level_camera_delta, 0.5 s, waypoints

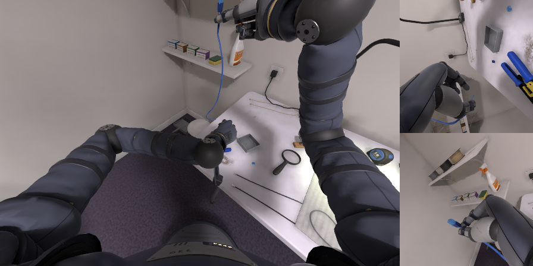R 53 64 414, -83 26 50, 52 0 86, 0, tips 15 40 126, 18 52 126, 6 45 63, -10 44 56, -22 42 50. L 72 405 349, -26 58 77, -95 0 -32, 11, tips 15 -29 124, 15 -65 125, 6 -43 74, -10 -40 66, -21 -39 60. Base. Head 2 50. Camera 1323, 0 76 65, 100 0 0

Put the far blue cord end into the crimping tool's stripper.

R500500500500500500500t503514495i501487495m500500500r500500500l500500500 L490498531530478450499i500501500m500500500r500500500l500500500 B500500500
